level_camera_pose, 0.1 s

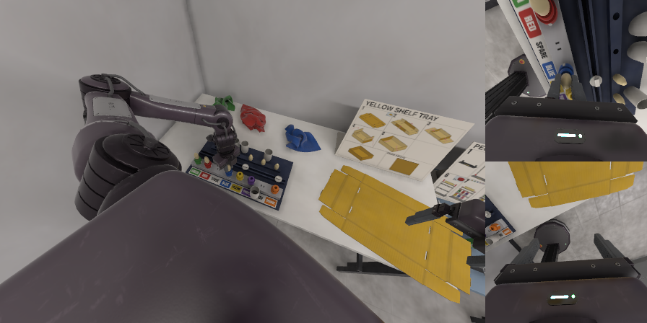R 448 402 50, 0 100 0, 72 0 -69, 110. L -67 645 383, 0 100 0, 70 0 71, 19. Base. Head 44 57. Camera 1542, 0 84 54, 100 0 0
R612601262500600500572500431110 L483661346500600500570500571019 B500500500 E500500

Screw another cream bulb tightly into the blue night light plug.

L483661346500600500570500572031 E499500
